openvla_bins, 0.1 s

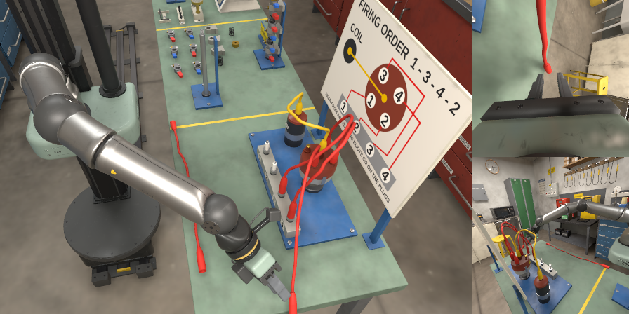R 91 280 776, 56 76 33, 41 9 -91, 28. Base. Camera 832, 1 -66 -76

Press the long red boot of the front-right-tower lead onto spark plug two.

130 129 129 125 119 127 55 128 128 128
